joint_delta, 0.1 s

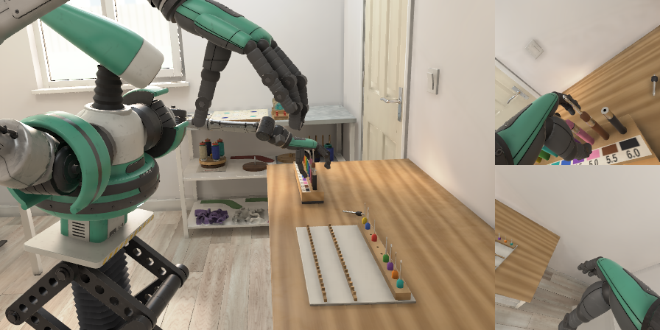R joints 8 121 31 90 114 -79 16, 479 -391 434, 0 0 -100, 100 0 0, 96, tips 15 -12 123, 21 106 124, 4 106 125, -13 107 122, -28 104 102. L joints 129 112 -125 116 39 -42 48, 473 529 88, 30 13 -94, -88 -35 -33, 65, tips 15 -7 124, 24 -87 125, 6 -86 125, -10 -40 66, -22 -39 60. Torso joints 201. Base. Camera 603 -880 522, -24 93 -28, 97 24 -5

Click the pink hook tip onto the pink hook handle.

R493509504495504502501500 L494483473476475526532499t500500500i500500500m500500500l500500500 T499 B500500500
